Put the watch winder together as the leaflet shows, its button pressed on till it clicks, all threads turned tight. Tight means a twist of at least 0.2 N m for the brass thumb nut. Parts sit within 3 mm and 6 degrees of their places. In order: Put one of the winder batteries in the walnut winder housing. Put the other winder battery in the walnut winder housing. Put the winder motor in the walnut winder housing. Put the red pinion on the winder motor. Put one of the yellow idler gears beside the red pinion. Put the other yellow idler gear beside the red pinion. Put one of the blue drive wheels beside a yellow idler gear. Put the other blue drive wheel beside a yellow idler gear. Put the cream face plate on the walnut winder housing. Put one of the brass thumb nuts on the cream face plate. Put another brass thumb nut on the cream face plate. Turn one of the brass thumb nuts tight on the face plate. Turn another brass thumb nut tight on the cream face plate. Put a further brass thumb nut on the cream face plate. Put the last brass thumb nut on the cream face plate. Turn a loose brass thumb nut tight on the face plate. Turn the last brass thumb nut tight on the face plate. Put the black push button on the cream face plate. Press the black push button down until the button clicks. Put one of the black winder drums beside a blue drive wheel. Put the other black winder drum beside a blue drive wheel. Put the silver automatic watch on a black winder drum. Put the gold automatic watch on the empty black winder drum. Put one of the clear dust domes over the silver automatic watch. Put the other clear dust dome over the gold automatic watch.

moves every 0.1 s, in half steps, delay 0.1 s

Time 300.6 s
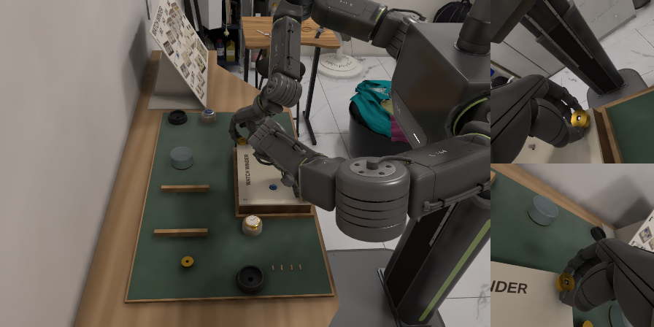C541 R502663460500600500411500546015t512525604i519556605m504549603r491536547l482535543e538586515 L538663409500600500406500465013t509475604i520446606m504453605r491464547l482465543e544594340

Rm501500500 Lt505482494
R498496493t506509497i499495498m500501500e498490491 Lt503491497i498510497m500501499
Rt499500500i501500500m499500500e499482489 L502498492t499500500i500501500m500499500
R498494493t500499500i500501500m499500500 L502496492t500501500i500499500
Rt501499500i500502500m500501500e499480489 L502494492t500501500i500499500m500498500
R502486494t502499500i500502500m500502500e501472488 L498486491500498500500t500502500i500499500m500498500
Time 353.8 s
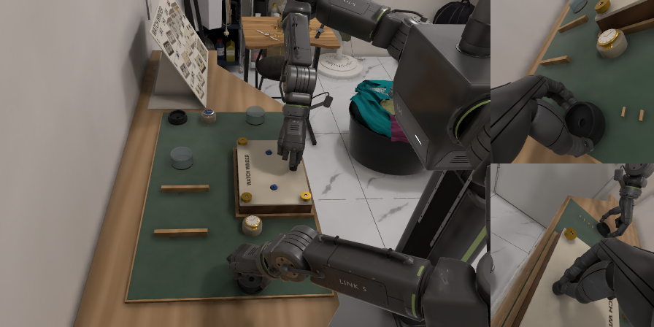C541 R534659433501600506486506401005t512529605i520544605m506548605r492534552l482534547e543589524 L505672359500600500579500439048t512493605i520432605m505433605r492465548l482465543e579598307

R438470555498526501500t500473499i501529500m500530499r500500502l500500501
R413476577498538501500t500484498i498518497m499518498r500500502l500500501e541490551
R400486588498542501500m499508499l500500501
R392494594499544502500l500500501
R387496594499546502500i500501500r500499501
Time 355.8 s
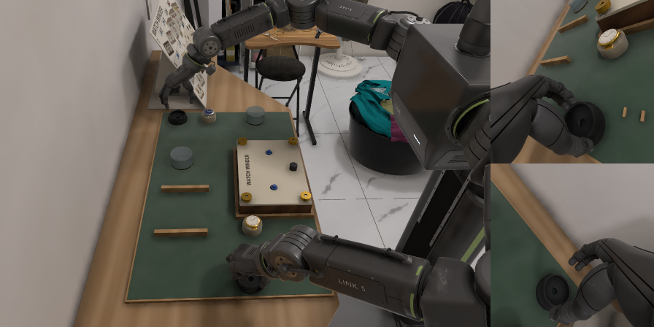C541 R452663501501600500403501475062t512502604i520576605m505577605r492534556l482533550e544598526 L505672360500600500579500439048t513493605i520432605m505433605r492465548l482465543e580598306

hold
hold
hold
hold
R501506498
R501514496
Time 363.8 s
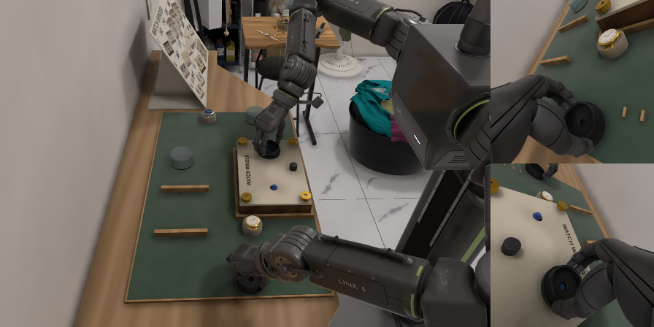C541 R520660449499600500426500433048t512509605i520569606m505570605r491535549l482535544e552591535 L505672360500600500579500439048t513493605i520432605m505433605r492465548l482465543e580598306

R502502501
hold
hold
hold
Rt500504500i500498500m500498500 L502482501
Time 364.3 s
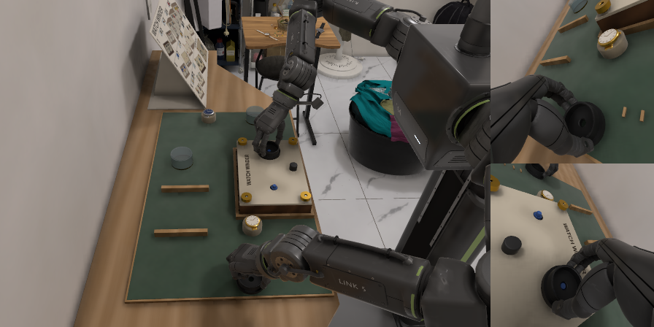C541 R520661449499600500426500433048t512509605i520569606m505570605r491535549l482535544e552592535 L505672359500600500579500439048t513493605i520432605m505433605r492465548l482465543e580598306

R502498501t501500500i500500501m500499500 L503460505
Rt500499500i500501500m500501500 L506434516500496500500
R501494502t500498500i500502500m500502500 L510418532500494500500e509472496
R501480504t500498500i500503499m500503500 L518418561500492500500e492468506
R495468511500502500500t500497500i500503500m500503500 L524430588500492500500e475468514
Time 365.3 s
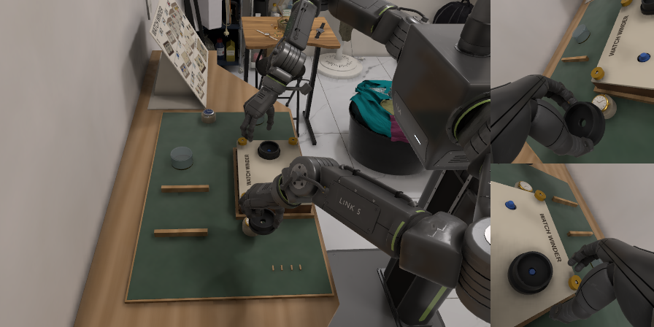C541 R509655462500600500421500439059t512503605i520575606m505575605r491534552l482533547e559588541 L513653388500600499585499447048t513493605i520432605m505433605r492465548l482465543e569589313

R413496608499520502500r500500502l500500501e532502526 L534502626502492501500e411498570
R413498606499520502500l500500501e525512522 L534504620502492501500e413502579
R413498606499520502500r500500501l500500501e513518514 L530508611502492501500e420506583
R415502607502520501500r500500501l500500501 L526516589502492501500
R415508607502518501500l500500501 L519520564
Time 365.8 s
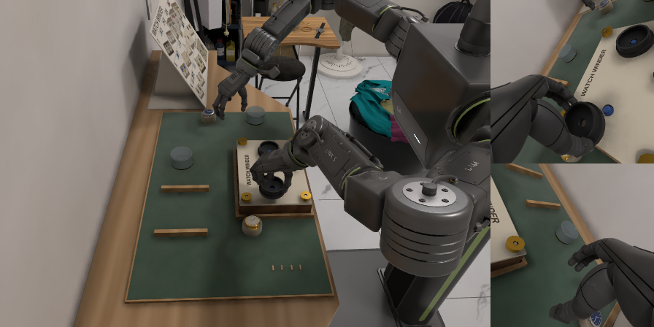C541 R491655485500600500413500451059t512503605i520575606m505575605r491534555l482533549e564590545 L519655412500600500588500452048t513493605i520432605m505433605r492465548l482465543e552590329

R422522598502518501500l500500501 L511516534
R429538586501518502500 L506508514
R451548561501516502500
R471550535501512502500
R489536516
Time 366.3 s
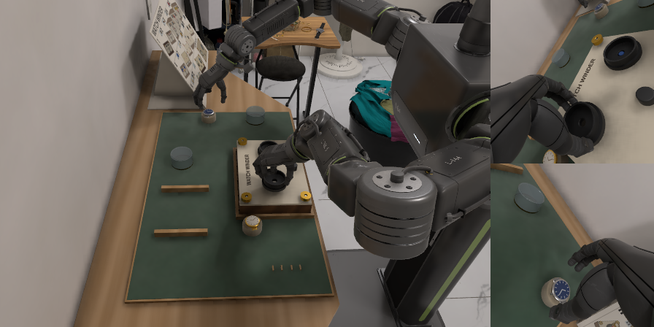C541 R477662502500600500408500461059t512503605i520575606m505575605r491534555l482533550e561594544 L520657417500600500588500453048t513493605i520432605m505433605r492465548l482465543e549592333

R496520505
hold
hold
hold
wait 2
R503498497 L501500496
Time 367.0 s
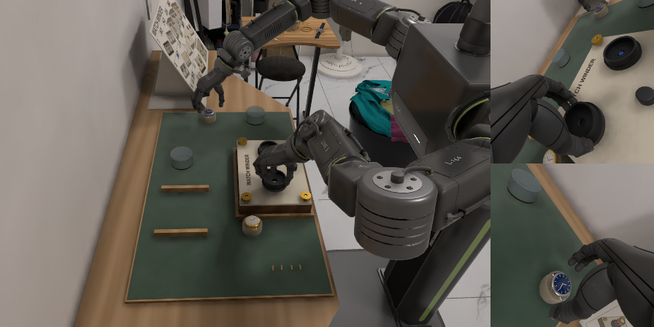C541 R477665502499600500407500462059t512503605i520575606m505575605r491534555l482533550e561595543 L520657417500600500588500453048t513493605i520432605m505433605r492465548l482465543e549592333

R504496495
hold
L503498497
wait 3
R501500498t500502500m500499500
R499504498t500507500i500498500m500497500r500500499l501500499 L502500501
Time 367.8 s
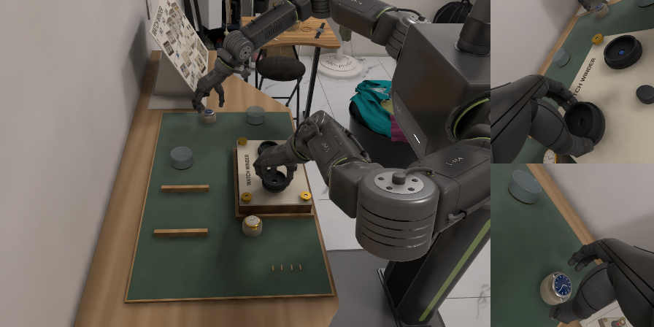C541 R477665502499600500407500462059t512503605i520575606m505575605r491534555l482533550e561595543 L520657416500600500588500453048t513493605i520432605m505433605r492465548l482465543e549592332

R496508499t500501500i500501500m500499500r500499500l501500500
R494510498i500499500 L504502501
R496512499t500498500l500500501
R498512499 L504502499
R502512499 L502502499
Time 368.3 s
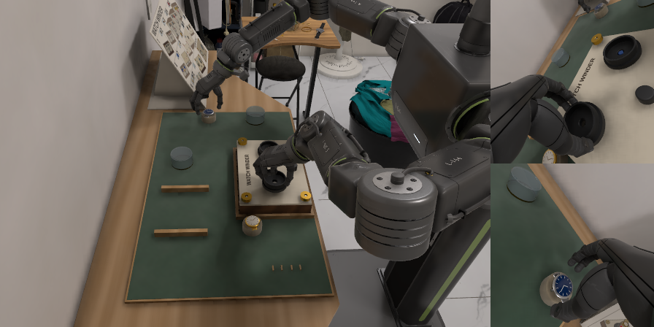C541 R475667502500600500407500462056t512505605i520574606m505574605r492533555l482533550e559596542 L521658417500600500588500453048t513493605i520432605m505433605r492465548l482465543e549592332

R502512499 L502504499
R502512499
R502512499 L502504499
R502512499 L502504499
R502512499 L502506499
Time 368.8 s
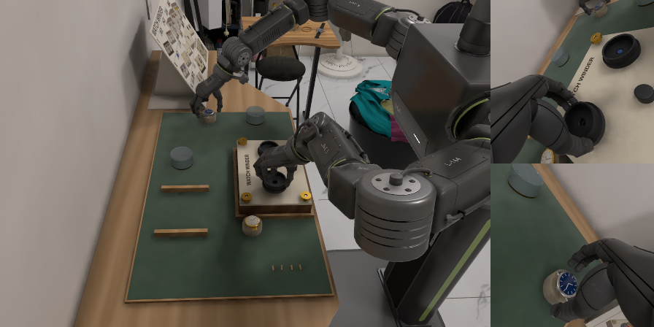C541 R475670502499600500407500462056t512505605i520574606m505574605r492533555l482533550e559597542 L521658417500600500588500453048t513493605i520432605m505433605r492465548l482465543e549593333

R502508499 L502508499
L502510499
L502510499
L502508499
hold
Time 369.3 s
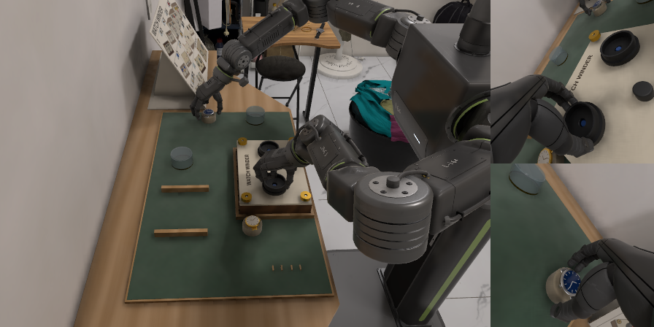C541 R475672502499600500407500462056t512505605i520574606m505574605r492533555l482533550e558598542 L521660417500600500588500453048t513493605i520432605m505433605r492465548l482465543e548594333

hold
Ri500501500m500499500
Rt500504500i500496500m500495500 Lt500496500i500501500m500502499
L501498498t500501500i500499500m500499500
Rt500504500m500495500
Rt500504500i500496500m500495500 L501494498t500502500i500498500m500498500
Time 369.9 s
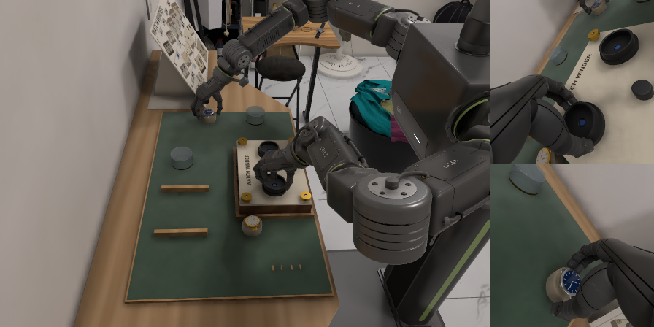C541 R475672502499600500407500462050t512508605i520571606m505569605r492533555l482533550e558598542 L521661417500600500588500453050t512494605i520431605m505432605r492465548l482465543e548594333

Rt500504500i500496500m500495500 L502478499500498500500t500502500i500498500m500498500
Rt500504500i500496500m500495500 L500458494500494500500t500503500i500496500m500497500
Rt500504500i500495500m500495500 L486442469500486500500i500495500m500494500r500500501l500500501e520458481
Rt500499500i500495500m501500500e493494494 L469438441500478500500t500501500r500501504l500500503
Ri500494500m500501500 L451458411500472500500r500501503l500502504
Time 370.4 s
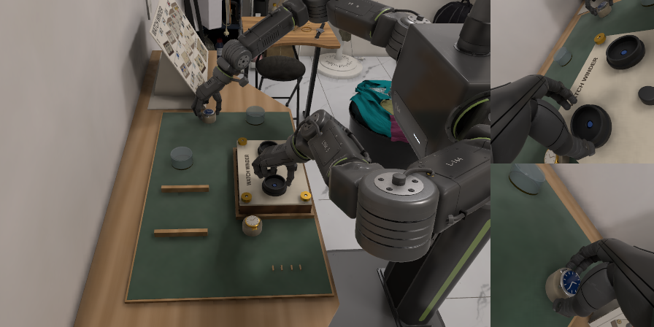C541 R475672502499600500407500462040t513512605i520565606m505564606r492533555l482533550e558597542 L519654414500600500590500457058t512497605i520426605m505427605r492465549l482465544e551589330

Rt500503500i500499500m500498500 L441488394500468500500r500502503l500501502
Rt501509499i499498499m500495499r500501499l500500499 L446534399500466500500r500502503l501502503
Ri499499499m500496499r500500498l500500498 L457568417500466500500
Rt501506499r500500497 L474582447498472501500r500500502
Rt500506499i500497499l501500498 L487576471498480501500l500500501
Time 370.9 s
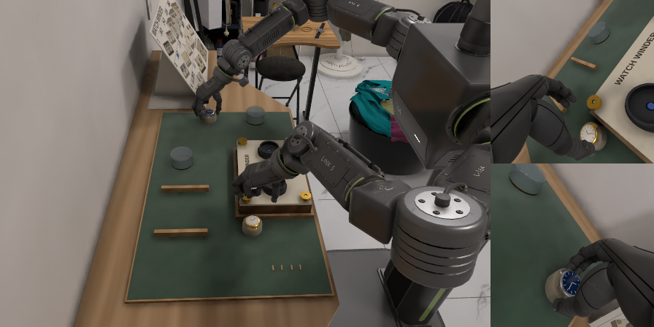C541 R475672502499600500407500462039t513512605i520564605m505563605r492534554l482533549e558597541 L508657395501600501598499479060t512497605i520425605m505425605r492467554l482468549e558593322

Rm500496499r500500498l501500498 L497550489499488502500r500499501l500500501
Ri500497500r500501498
hold
Rl500501499
Rt499507500r500501499
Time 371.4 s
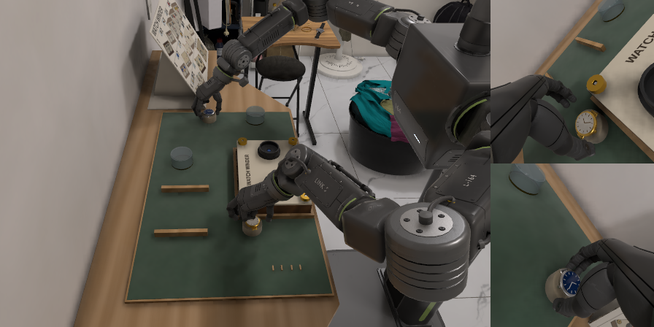C541 R475672502499600500407500462039t513512604i520564605m505563605r492534551l482533546e558597541 L507665393500600500599500486060t512497605i520425605m505425605r492467555l482468550e557597322

Rl500501499
R502488499 L504504501t500498500i500502500m500501500
R502472499500498500500t500508499r500500499l500500499 L503510503t500493500i500505500m500504500r500500499l500499499e494500507
R506446495500492500500t501508499i500497500 L503518503t500499500i500502500m500501500r500500501l500499500
R512420487500486500500m500496499 L504526501i500499500l500500501
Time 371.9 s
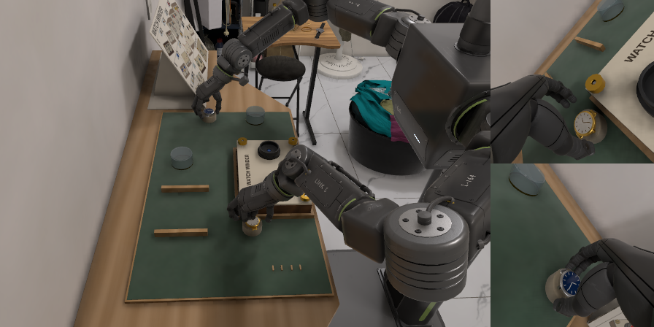C541 R475669502500600500408500462039t512512605i520564605m505563605r492535550l482534545e559596542 L507667393500600500599500486053t512493605i520428605m505427605r492466555l482467549e557598323

R525404470500482500500i499496499m500495499 L504528501t500502500m500499500
R544404450500478500500t500508499r500501499e521466512 L502524499
R560420428500476500500l500501499 L502516499
R575444413500476500500
R582468403501476498500
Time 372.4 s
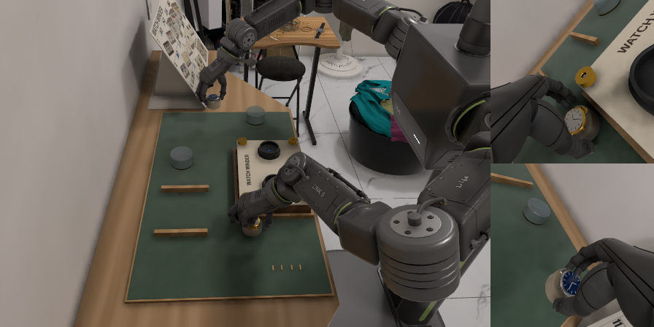C541 R483652493499600500414499449039t513512605i520563605m505563605r492536549l482535544e564590545 L507671394500600500599500486056t512495605i520426605m505426605r492467556l482467550e556600323

R587484400501476498500
R588494398499474498500e493488494
R588498396498474499500
R589500394498474499500
R591502395500476500500
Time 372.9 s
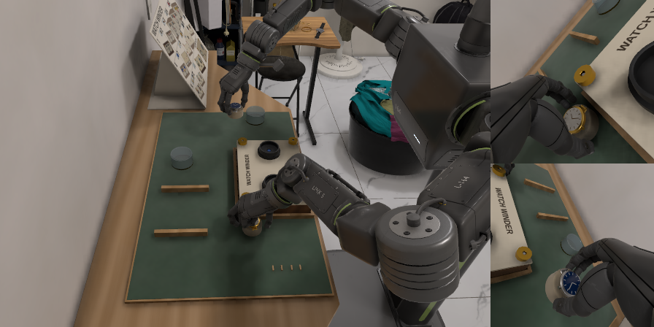C541 R500649473499600500424500435039t513512605i520563605m505563605r492536548l482535544e563588544 L507672394500600500599500486056t512495605i520426605m505426605r492467556l482467550e556600323

R587504400501476498500
R583508405499478498500e460490466
R571512419499480498500
R556520437498484499500
R537518459498488499500
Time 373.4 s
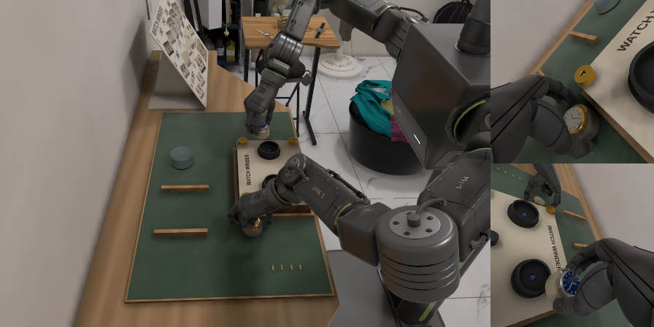C541 R516651453500600501435500424039t513512605i520563605m505563605r492536548l482535544e556587538 L507672394500600500599500486056t512495605i520426605m505426605r492467556l482467550e556600323

R521512479
hold
hold
hold
hold
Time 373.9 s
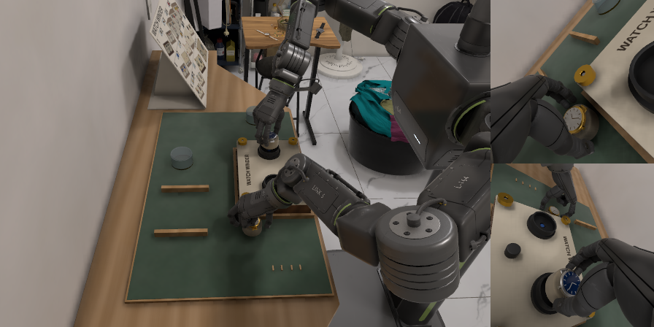C541 R519653449500600500439500421039t513512605i520563605m505563605r492536548l482535544e554587537 L507672394500600500599500486056t512495605i520426605m505426605r492467556l482467550e556600323

hold
R502500501
R501500502
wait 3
Lt500498500i500504500m500503500
R502500499 Lt500496500i500506500m500505500
R504502499 Lt500496500i500506500m500505500
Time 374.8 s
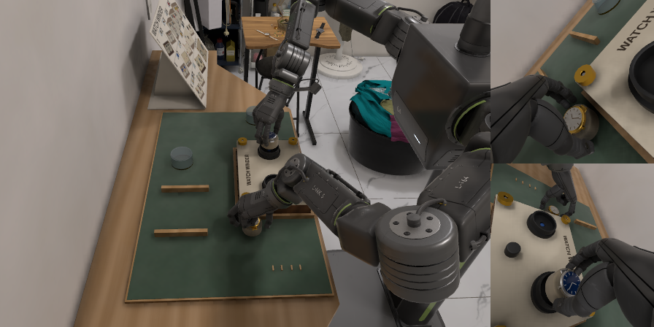C541 R519653449500600500439500421039t513512605i520563605m505563605r492536548l482535544e554588537 L507672394500600500599500486054t512494605i520428605m505428605r492467556l482467550e556600323

R504504499 Lt500496500i500505500m500505500
R504508501 Lt500496500i500505500m500505500
R502510501 Lt500496500i500505500m500505500
R502510501 Lt500496500i500505500m500505500
R502510501 Lt500501500i500499500m500505500
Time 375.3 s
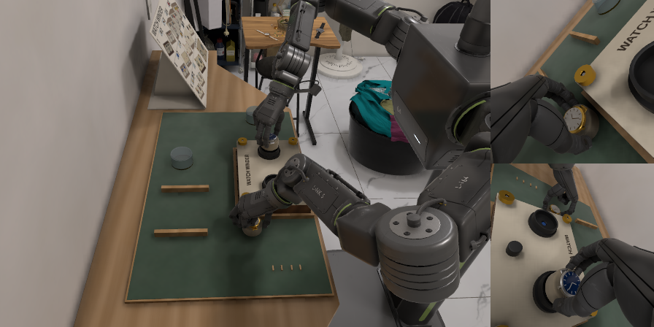C541 R519655449500600500439500421039t513512605i520563605m505563605r492536548l482535544e554589537 L507672394500600500599500486041t512489605i520436605m505435605r492467556l482467550e556600323

R502508499 Lt501500500i499500500m500501500
R502508499 Lt501494500i500502500m500501500r500500499l500500499
R502510499 Lt500490499i500504500m500502499r500500497l500500498
R502510501 Lt500491499l501500498
R502510501 Lt500491499i499505499m500504499l501500498
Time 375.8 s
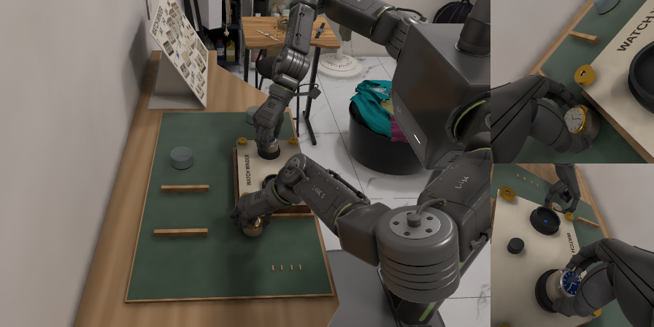C541 R519657449500600500439500421039t513512605i520563605m505563605r492536548l482535544e553590537 L507671394500600500599500486039t513488605i520436605m505437605r492466554l482467549e556600323

Lt500492499m500505499r500500498l501500498
Lr500500498l500500498
Ri500497500 Lr500500498l500500498
Lr500500498l500500498
hold
hold
